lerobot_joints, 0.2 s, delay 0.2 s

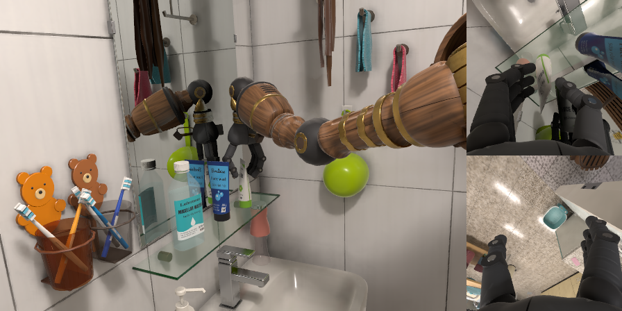R joints 8 107 91 -73 98 91, 424 -602 288, 0 0 -100, 0 100 0, 126, tips 0 -75 145, 23 74 147, 0 74 147, -23 74 147. L joints 65 12 47 3 -109 -91, 738 371 107, 5 4 -100, -14 99 3, 34, tips 0 28 145, 23 -23 147, 0 -24 146, -23 -24 147. Torso joints 929. Camera -291 685 390, 94 -26 -21, -28 -96 -7
{"right_j1.pos": 8.1, "right_j2.pos": 106.8, "right_j3.pos": 91.4, "right_j4.pos": -73.0, "right_j5.pos": 97.7, "right_j6.pos": 91.4, "right_grip.pos": 100, "right_thumb_x.pos": 0.0, "right_thumb_y.pos": -75.3, "right_thumb_z.pos": 145.1, "right_index_x.pos": 23.0, "right_index_y.pos": 73.6, "right_index_z.pos": 146.7, "right_middle_x.pos": 0.0, "right_middle_y.pos": 73.6, "right_middle_z.pos": 146.7, "right_ring_x.pos": -23.0, "right_ring_y.pos": 73.6, "right_ring_z.pos": 146.7, "left_j1.pos": 65.1, "left_j2.pos": 11.7, "left_j3.pos": 46.6, "left_j4.pos": 3.4, "left_j5.pos": -108.8, "left_j6.pos": -91.4, "left_grip.pos": 27, "left_thumb_x.pos": 0.0, "left_thumb_y.pos": 27.9, "left_thumb_z.pos": 144.7, "left_index_x.pos": 23.0, "left_index_y.pos": -22.5, "left_index_z.pos": 146.5, "left_middle_x.pos": 0.0, "left_middle_y.pos": -24.2, "left_middle_z.pos": 146.1, "left_ring_x.pos": -23.0, "left_ring_y.pos": -24.2, "left_ring_z.pos": 146.5, "t1.pos": 928.8}

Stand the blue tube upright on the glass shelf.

{"right_j1.pos": 8.6, "right_j2.pos": 106.4, "right_j3.pos": 91.5, "right_j4.pos": -73.4, "right_j5.pos": 98.1, "right_j6.pos": 91.5, "right_grip.pos": 100, "right_thumb_x.pos": 0.0, "right_thumb_y.pos": -75.3, "right_thumb_z.pos": 145.1, "right_index_x.pos": 23.0, "right_index_y.pos": 73.6, "right_index_z.pos": 146.8, "right_middle_x.pos": 0.0, "right_middle_y.pos": 73.6, "right_middle_z.pos": 146.8, "right_ring_x.pos": -23.0, "right_ring_y.pos": 73.6, "right_ring_z.pos": 146.8, "left_j1.pos": 65.5, "left_j2.pos": 11.6, "left_j3.pos": 46.9, "left_j4.pos": 3.3, "left_j5.pos": -109.4, "left_j6.pos": -91.4, "left_grip.pos": 33, "left_thumb_x.pos": 0.0, "left_thumb_y.pos": 31.4, "left_thumb_z.pos": 144.5, "left_index_x.pos": 23.0, "left_index_y.pos": -28.8, "left_index_z.pos": 146.3, "left_middle_x.pos": 0.0, "left_middle_y.pos": -28.4, "left_middle_z.pos": 146.0, "left_ring_x.pos": -23.0, "left_ring_y.pos": -28.8, "left_ring_z.pos": 146.4, "t1.pos": 928.9}
